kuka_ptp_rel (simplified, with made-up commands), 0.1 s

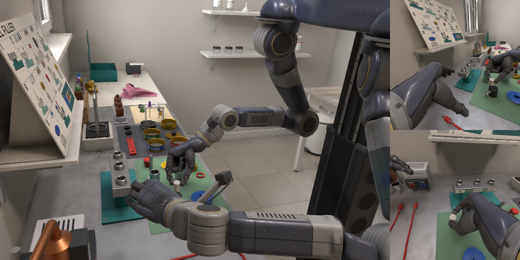R joints 5 -25 -13 119 -2 -47 42, 392 -109 122, 24 48 -84, 90 -43 1, 5, tips 15 33 124, 15 61 125, 7 44 65, -10 40 58, -21 40 52. L joints 59 38 -83 82 104 -53 -43, 471 46 175, -13 -66 -74, -67 61 -43, 96, tips 15 12 123, 21 -106 124, 4 -106 125, -13 -107 122, -28 -104 102. Torso joints 648. Base. Camera 582 624 619, -28 -87 -40, -96 29 5

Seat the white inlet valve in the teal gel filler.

R: PTP_REL {A1 0.68, A2 4.49, A3 -0.54, A4 -0.84, A5 -0.74, A6 -3.34, A7 1.67}
R: GRIP(0.0)
R: SET_middle({middle_x 0.0, middle_y 1.0, middle_z 0.0})
